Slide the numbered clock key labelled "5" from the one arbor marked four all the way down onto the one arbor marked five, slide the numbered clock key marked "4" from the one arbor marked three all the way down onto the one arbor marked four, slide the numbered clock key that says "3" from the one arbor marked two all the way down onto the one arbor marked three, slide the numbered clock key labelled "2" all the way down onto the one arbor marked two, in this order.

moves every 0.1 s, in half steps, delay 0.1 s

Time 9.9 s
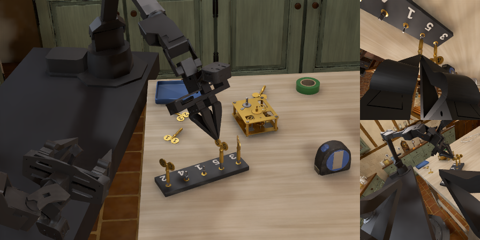C531 R457647473536508593590525463066 L513675515536580451571511570001

L507506499
L506506501
hold
L505500503
hold
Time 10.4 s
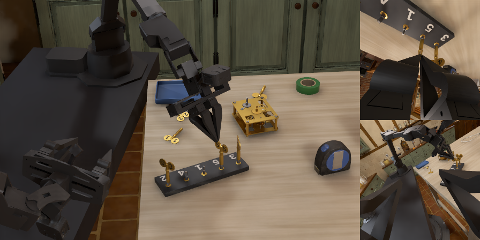C531 R457647473536508593590525463066 L513676514535579450572511569001

hold
L505498503498498499515
hold
hold
hold
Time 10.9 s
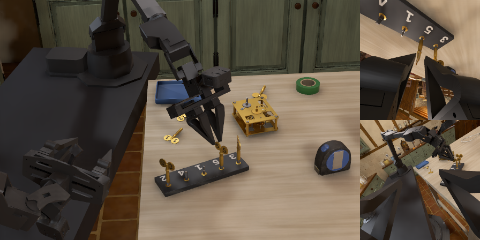C531 R457647473536508593590525463066 L513677515535580451571511569016

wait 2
L503456497495500497500
L504426495491502496500
L510410498491508496500
L519402498494514495500
L530422501499524497500
L540450505504534500500
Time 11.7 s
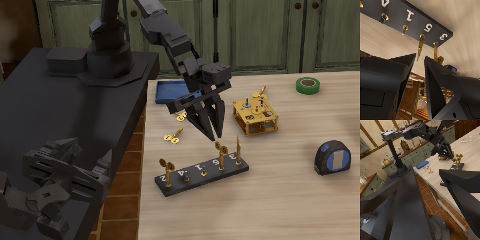C531 R457647473536508593590525463066 L514674515533580450575510566016

L548466507503544499500
L552480511500550500500
L550478510493548497500
L545478508488544497500
L534482503485536495500
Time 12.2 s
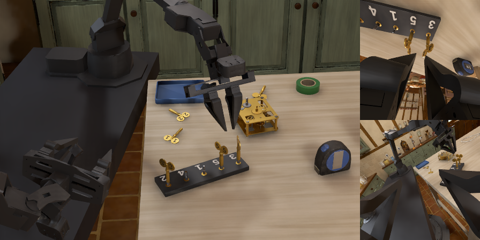C531 R457647473536508593590525463066 L523670518515582445594506535016

L524486500485530495500
L514492498488520497500
L508498497
hold
L502492496496502500500
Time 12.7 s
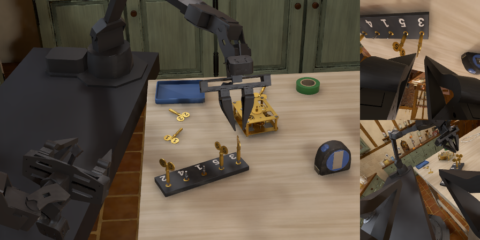C531 R457647473536508593590525463066 L527672519507579439598505517016

L502490496
hold
hold
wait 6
L502492496496502498500
L499500493497504497500
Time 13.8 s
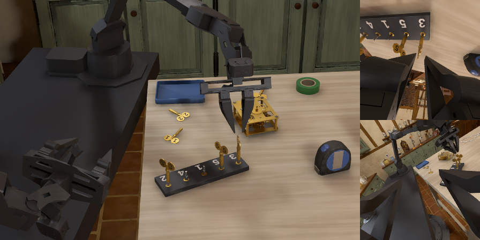C531 R457647473536508593590525463066 L526673519506579439598506517016

L499510493497504497500
L501516494
L498516495
L498510495
hold
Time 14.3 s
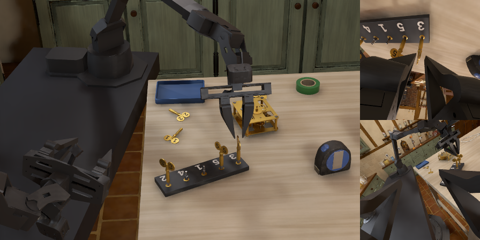C531 R457647473536508593590525463066 L527676518505579438599505514016

hold
hold
L497490497496502498484
hold
hold
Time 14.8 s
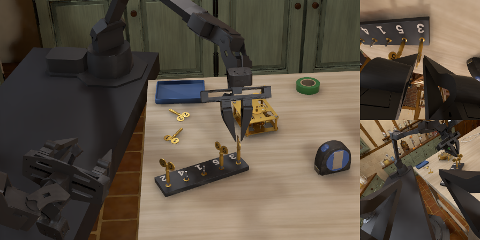C531 R457647473536508593590525463066 L526678518505578438599505514001

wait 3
L500462496495500496500
L502436496492500494500
L502424496
L502416496491500491500
L503408495
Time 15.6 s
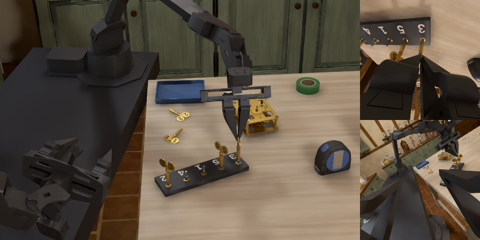C531 R457647473536508593590525463066 L526677518504579438599506514001

L502404496
L498392495490502493500
L487378494488506492500
L454372490487518490500
L415376483484528488500
